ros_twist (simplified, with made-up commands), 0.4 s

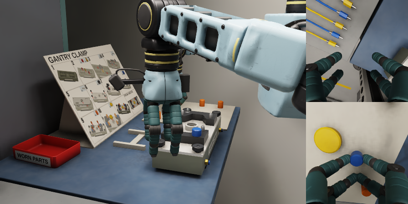R 407 -360 27, 1 -7 -100, 100 6 0, 16, tips 19 -17 129, 19 16 130, -19 5 126, -19 -5 126. L 328 317 148, 0 0 -100, 34 -94 0, 52, tips 18 34 131, 19 -34 131, -19 -34 131, -19 34 131. Base. Camera 225 847 370, 21 -94 -26, -98 -22 0

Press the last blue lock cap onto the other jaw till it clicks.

right_twist: {linear: {x: -0.059, y: 0.170, z: 0.094}, angular: {x: 0.01, y: -0.03, z: -0.05}}
right_gripper: {position: 0.002}
right_thumb: {thumb_x: 0.000, thumb_y: 0.006, thumb_z: -0.002}
right_index: {index_x: 0.000, index_y: -0.005, index_z: -0.003}
right_middle: {middle_x: 0.000, middle_y: -0.006, middle_z: -0.003}
right_ring: {ring_x: 0.000, ring_y: 0.004, ring_z: -0.001}
left_twist: {linear: {x: 0.000, y: 0.000, z: 0.000}, angular: {x: 0.00, y: 0.00, z: 0.00}}
left_gripper: {position: 0.052}
left_thumb: {thumb_x: 0.000, thumb_y: 0.000, thumb_z: 0.000}
left_index: {index_x: 0.000, index_y: 0.000, index_z: 0.000}
left_middle: {middle_x: 0.000, middle_y: 0.000, middle_z: 0.000}
left_ring: {ring_x: 0.000, ring_y: 0.000, ring_z: 0.000}
cmd_vel: {linear: {x: 0.000, y: 0.000}, angular: {z: 0.000}}
